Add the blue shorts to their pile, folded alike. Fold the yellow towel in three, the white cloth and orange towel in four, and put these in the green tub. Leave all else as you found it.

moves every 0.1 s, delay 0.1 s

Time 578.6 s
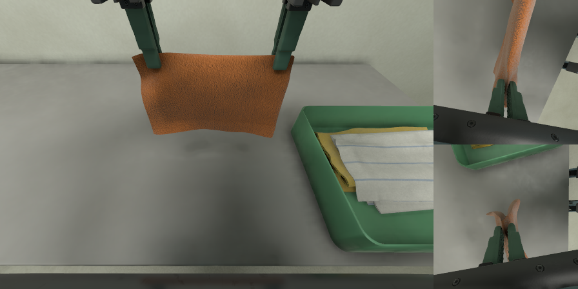C552 R523532314500600500499500400009e588494278 L474532314500600500499500400007e408505285 E500552

B498458500
B499459500
B499459500
B499460500
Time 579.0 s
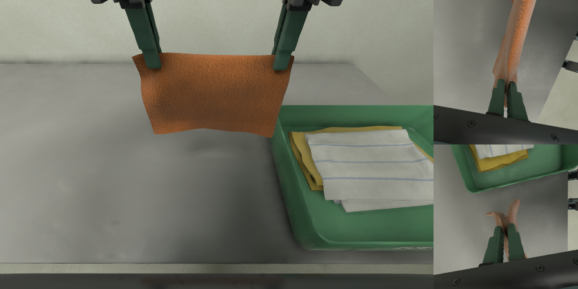C552 R523532314500600500499500400009e588494278 L475532314500600500499500400007e408505285 E500552

B498460500
B498460499
B498460499
B499461500
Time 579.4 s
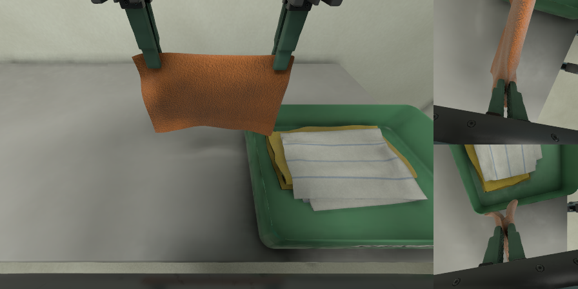C552 R523532314500600500499500400009e588494278 L475532314500600500499500400007e408505285 E500552

B499462500
B499463500
B499463500
B499464500
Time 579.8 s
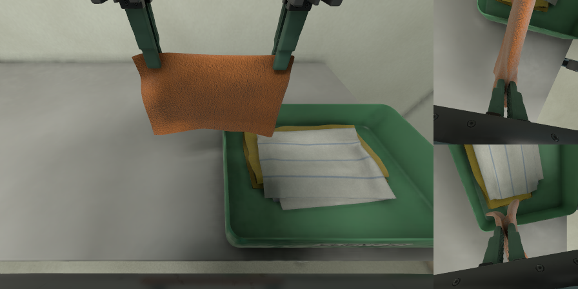C552 R523532314500600500499500400009e589494278 L475532314500600500499500400007e408505285 E500552

B498465499
B498465499
B499466500
B499467500
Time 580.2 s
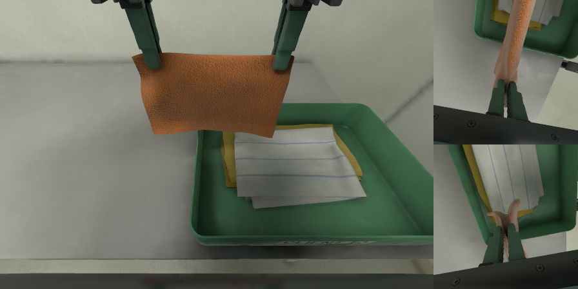C552 R523532314500600500499500400009e588494278 L474532314500600500499500400007e408505285 E500552

B499468500
B499470500
B499471500
B499471500
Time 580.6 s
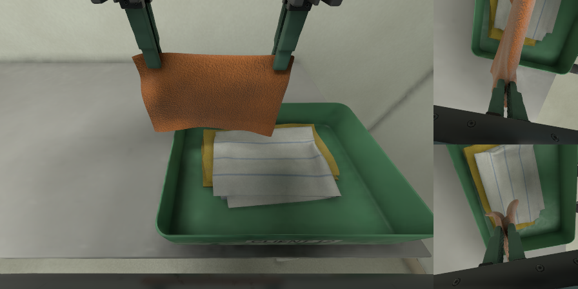C552 R523532314500600500499500400009e588494278 L475532314500600500499500400007e408505285 E500552

B499472500
B499474500
B499475500
B499476500
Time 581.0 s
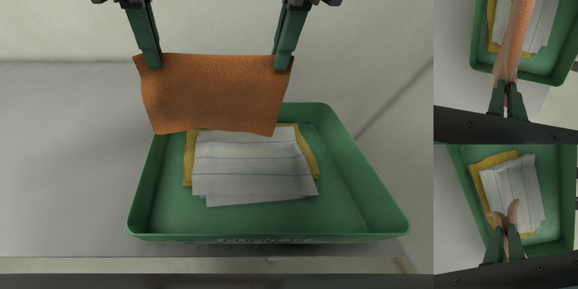C552 R523532314500600500499500400009e587494278 L475532314500600500499500400007e407505285 E500552

B499478500
B499479499
B500480499
B500482500
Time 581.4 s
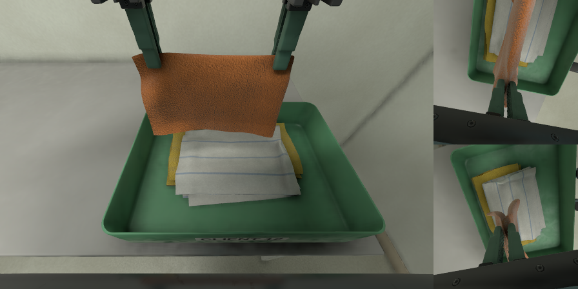C552 R523532314500600500499500400009e588494278 L475532314500600500499500400007e408505285 E500552

B499483500
B499484500
B499486500
B500488500
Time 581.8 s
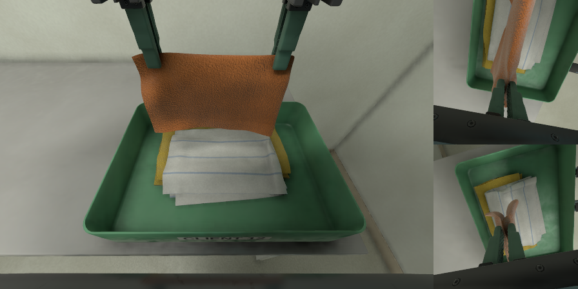C552 R523532314500600500499500400009e588494278 L474532314500600500499500400007e407505285 E500552

B500489500
B500490500
B500492500
B500493500
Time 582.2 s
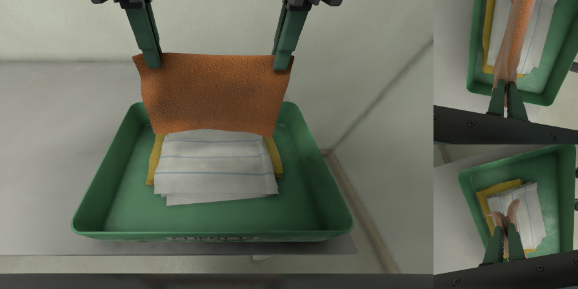C552 R523532314500600500499500400009e588494278 L474532314500600500499500400007e408505285 E500552

B499495500
B499497500
B500498500
hold
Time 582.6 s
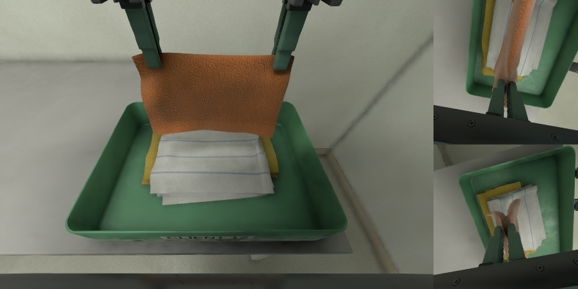C552 R523532314500600500499500400009e588494278 L475532314500600500499500400007e408505285 E500552

hold
hold
hold
R500500500500500500500
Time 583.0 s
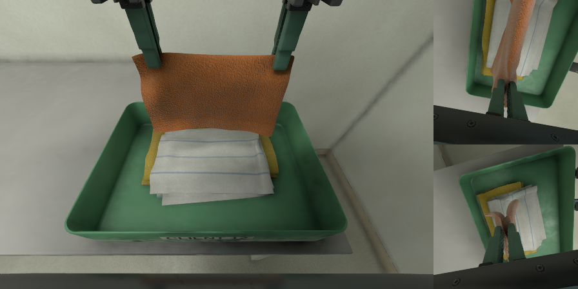C552 R523532314500600500499500400009e588494278 L475532314500600500499500400007e408505285 E500552

hold
hold
hold
hold
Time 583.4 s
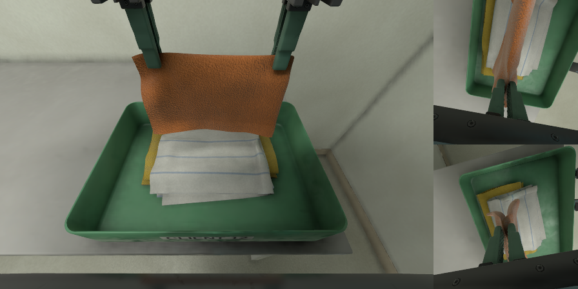C552 R523532314500600500500500400009e588494278 L474532314500600500499500400007e408505285 E500552

hold
hold
hold
hold
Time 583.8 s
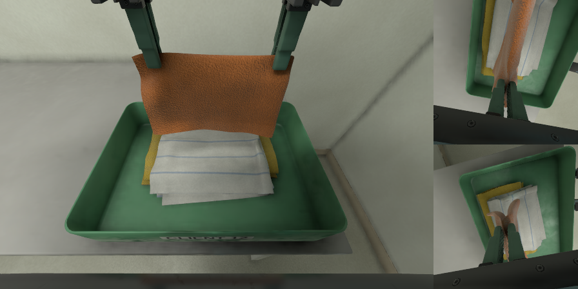C552 R523532314500600500500500400009e588494278 L474532314500600500499500400007e408505285 E500552

hold
hold
hold
hold
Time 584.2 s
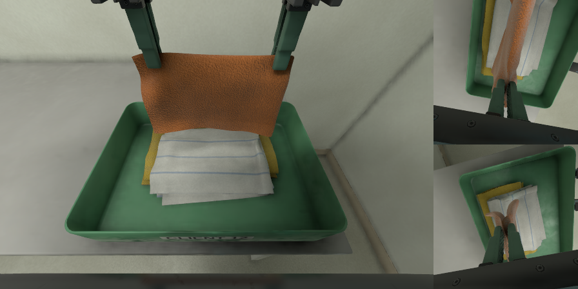C552 R523532314500600500500500400009e588494278 L474532314500600500499500400007e408505285 E500552

hold
hold
hold
hold
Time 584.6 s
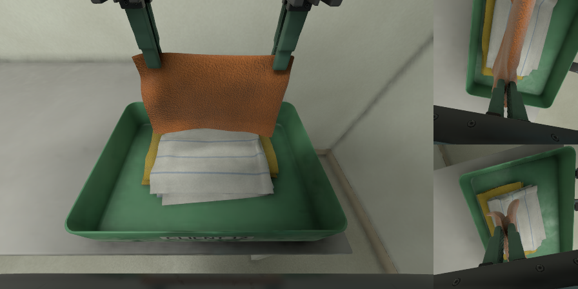C552 R523532314500600500500500400009e588494278 L474532314500600500499500400007e408505285 E500552

hold
hold
hold
hold
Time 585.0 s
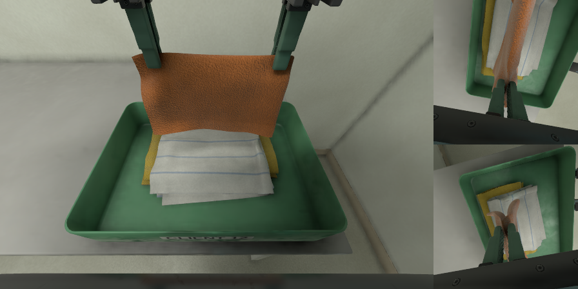C552 R523532314500600500500500400009e588494278 L474532314500600500499500400007e408505285 E500552

hold
hold
hold
hold
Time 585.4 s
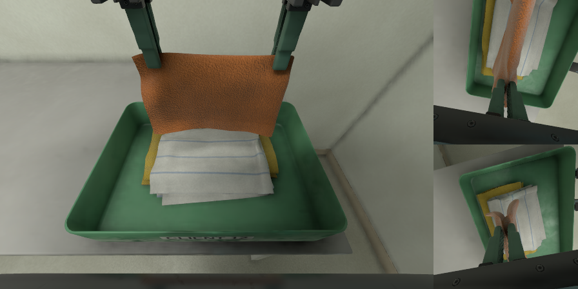C552 R523532314500600500500500400009e588494278 L475532314500600500499500400007e408505285 E500552

hold
hold
hold
hold
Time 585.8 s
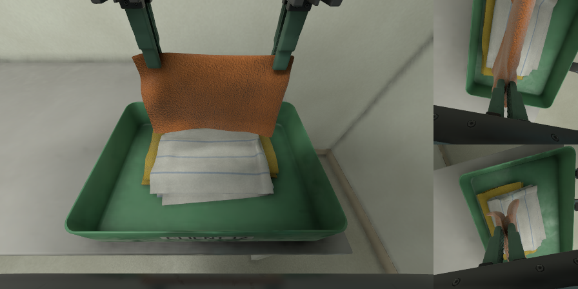C552 R523532314500600500500500400009e588494278 L475532314500600500499500400007e408505285 E500552

hold
hold
hold
hold
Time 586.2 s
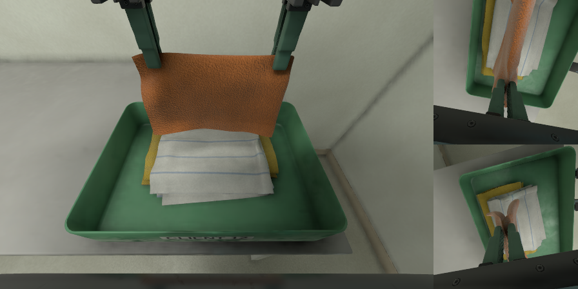C552 R523532314500600500500500400009e588494278 L475532314500600500499500400007e408505285 E500552

hold
hold
hold
hold
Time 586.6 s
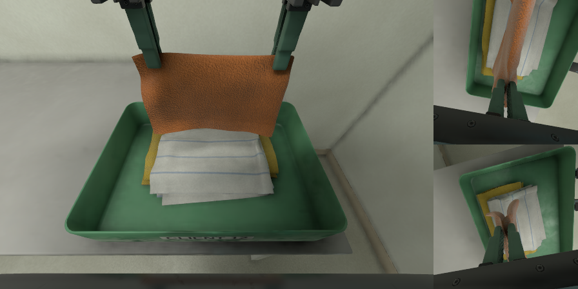C552 R523532314500600500500500400009e588494278 L475532314500600500499500400007e408505285 E500552

hold
R499500507502500500500 L499500507502500500500
R497500516504500500500 L497500516504500500500
R496500524505501500500 L495500524506500500500
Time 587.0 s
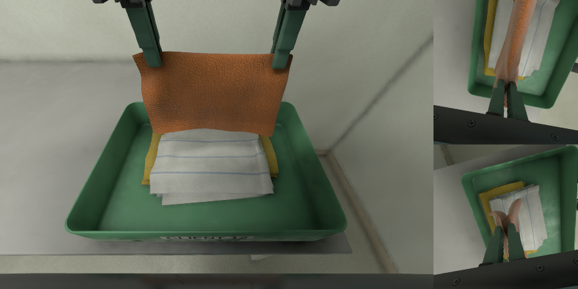C552 R522532317500600503500503400009e587494279 L474532318500600502499502400007e408506286 E500552

R495500530507500500500 L494500529507500500500
R495500532508500500500 L495501532508500500500
R496500532508500500500 L496501532508500500500
R496501532509500500500 L496500531508500500500
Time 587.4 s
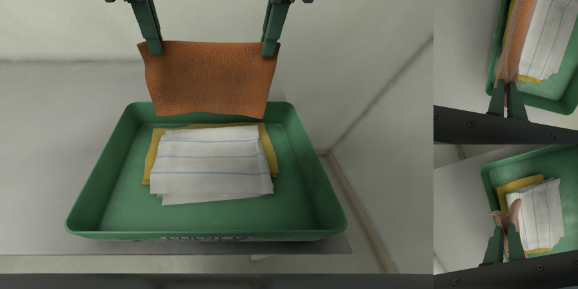C552 R520532330500599512500512401009e582495281 L472532330500599513499513401007e410506286 E500552

R497502532509500500500 L496500531508499500500
R498501532509500500500 L497501532509499500500
R498501532508500500500 L498502532509500500500
R499502533508500500500 L498503533508500500500
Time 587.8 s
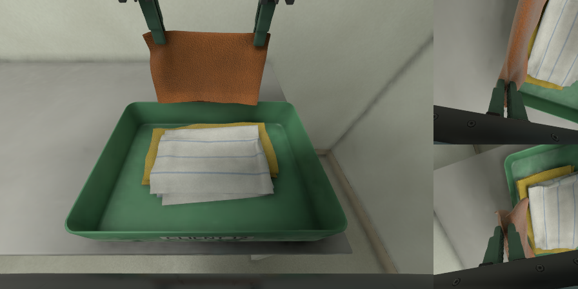C552 R519533346500597525500525403009e577497284 L471533346500597525500525403007e412507288 E500552

R499504534509500500500 L499504534508500500500
R500507533509500500500 L500507533509500501500
R500511529509500500500 L500511529509500501500
R500519518507500500500 L500519518507500500500
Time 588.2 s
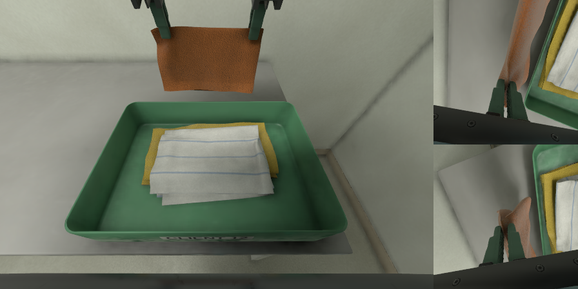C552 R519537359500593536500536407008e573500286 L471537359500593536499536407006e416510289 E500552

R500526507506500500500 L500527506506499499500e487511501
R500531501505500500500 L500531500505499500500
R500530498504500500500e512507501 L500530498504500500500
R501522493e510504500 L500522494
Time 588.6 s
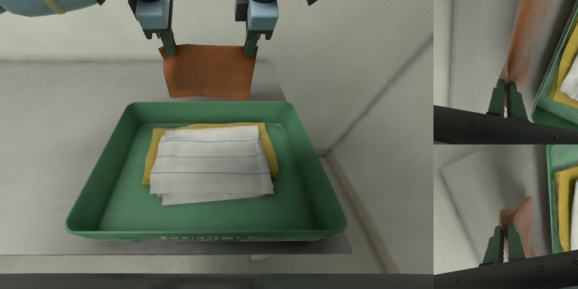C552 R519549359500591542500542409008e578504287 L471549359500591542500542409006e410515290 E500552

R500511486499500500500e509499497 L499512486499500500500
R500505475498500500500 L500505474498500500500
R500503466498500500500 L500503465498500500500
R501503461498500500500 L500503462498500500500
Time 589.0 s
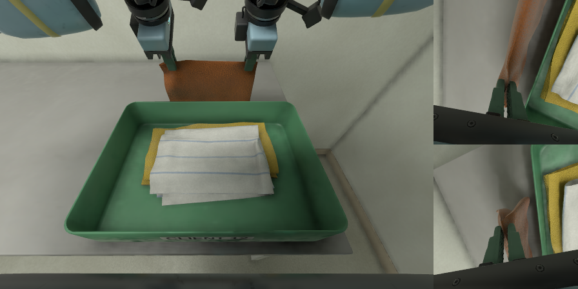C552 R519552347500592540500540408008e583503285 L471552347500592540500540408006e405516288 E500552

R501504461497500500500 L500504461497500500500
R501505464496500500500 L500505463495500500500
R500505467494500500500 L500505467494500500500
R500505468494500500500 L500506468494500500500
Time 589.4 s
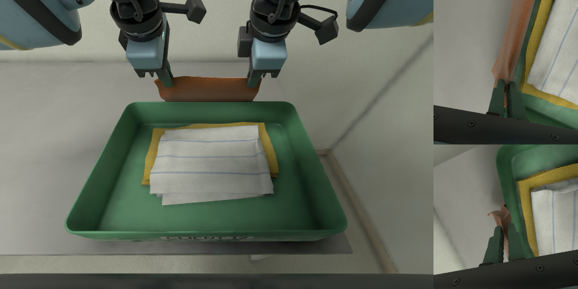C552 R519554332500594534500534406008e589502282 L471554332500594534500534406006e399517286 E500552

R500506469494500500500e506496495 L500506469494500500500e494497496
R500508469494500500500 L500507469494500501500
R501508470494500499500 L500508470494500501500
R501507477495500499500 L501508477495500500500
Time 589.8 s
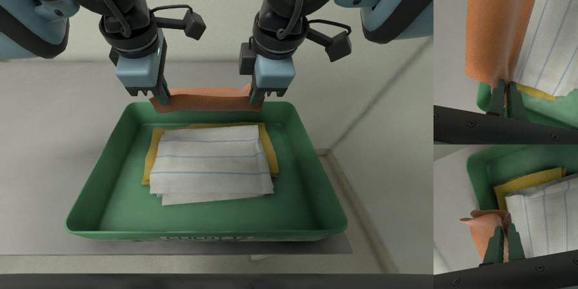C552 R519556321500596528500528404008e592500280 L471556320500596527500527404006e397516284 E500552

R500506485496500500500 L500506484
R500504492 L500504492498500500500
hold
hold
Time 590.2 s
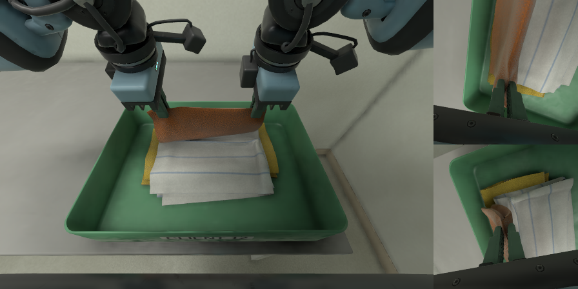C552 R519558316500597524500524403008e593501280 L471558316500597525500525403006e396517284 E500552

hold
R500500500
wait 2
L501500500
hold
